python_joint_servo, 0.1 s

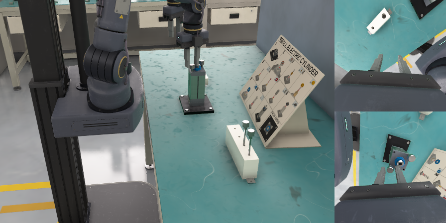R joints -64 34 -37 109 3 53 99, 366 -20 192, 0 0 -100, 94 34 0, 28. L joints 20 2 19 119 -24 61 -35, 340 273 224, 0 0 -100, -71 -71 0, 43. Torso joints 529. Base. Camera 136 -1270 680, 9 87 -48, 99 -11 -1
right.servo_j([-1.109, 0.591, -0.637, 1.899, 0.045, 0.932, 1.720])
right.gripper.move(0.028)
left.servo_j([0.353, 0.027, 0.327, 2.069, -0.412, 1.073, -0.608])
left.gripper.move(0.043)
torso.move(0.529)
base.move(0.000, 0.000, 0.000)

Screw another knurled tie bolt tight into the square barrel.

right.servo_j([-1.016, 0.559, -0.510, 1.901, -0.047, 0.930, 1.333])
